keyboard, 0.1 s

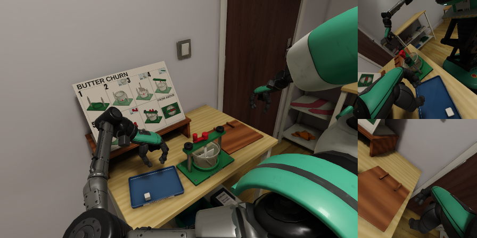R 345 478 830, -1 100 0, -57 0 82, 44, tips 15 17 124, 23 77 126, 6 76 125, -10 40 66, -22 39 59. L -118 477 508, 4 100 -6, -90 1 -43, 27, tips 15 -26 124, 23 -68 125, 7 -68 125, -9 -41 66, -22 -39 60. Base. Camera 601, -4 52 85, 100 8 0

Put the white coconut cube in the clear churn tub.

R> x1 L> a10 f16 s14 i1 e1
